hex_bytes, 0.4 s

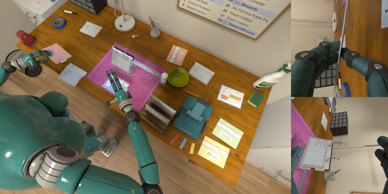R -180 664 332, -48 15 86, 3 -98 19, 120, tips 0 -69 145, 12 68 146, -12 68 146. L -683 814 615, 78 25 58, -18 97 -17, 0, tips 0 8 145, 12 -4 146, -12 -6 146. Base. Camera 948, -1 94 35, 100 1 0

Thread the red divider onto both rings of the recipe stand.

8008008008008008000B8800800800800800800800800800924403C04581A0F802FFE800800800800800800800800800800800800
